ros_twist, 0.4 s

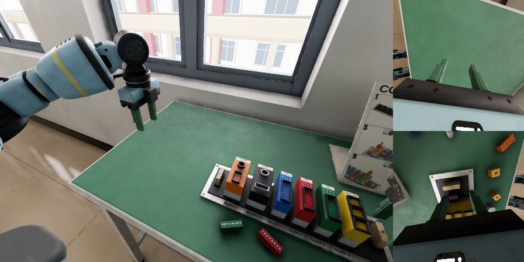R 515 -243 86, 0 0 -100, -100 -8 0, 50. L 550 359 147, 1 0 -100, 100 -1 1, 53. Base. Camera 220 37 437, 73 34 -60, 42 -91 0

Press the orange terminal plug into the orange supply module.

right_twist: {linear: {x: -0.139, y: -0.117, z: 0.040}, angular: {x: 0.01, y: 0.01, z: 0.72}}
right_gripper: {position: 0.050}
left_twist: {linear: {x: 0.000, y: 0.000, z: 0.000}, angular: {x: 0.00, y: 0.00, z: 0.00}}
left_gripper: {position: 0.053}
cmd_vel: {linear: {x: 0.000, y: 0.000}, angular: {z: 0.000}}
